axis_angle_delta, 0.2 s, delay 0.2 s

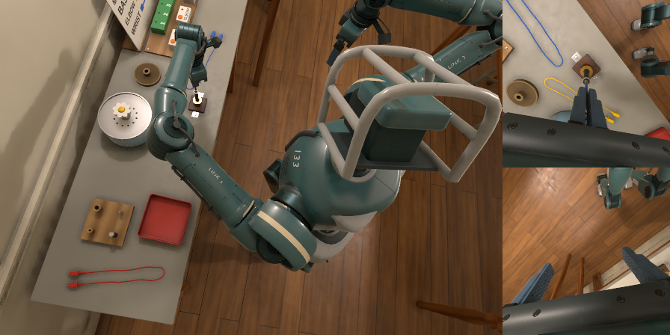R 233 -346 300, 0 0 -100, 0 100 0, 110. L 530 -20 157, 0 0 -100, -91 42 0, 4. Base. Camera 117 338 1026, 10 -29 -95, -75 -65 12

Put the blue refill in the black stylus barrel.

right position: 0.0 0.0 0.0
left position: 0.1 0.0 -3.5; rotation: -0.35 -0.90 0.27 0.1; gripper: 0.0
base: 0.0 0.0 0.0
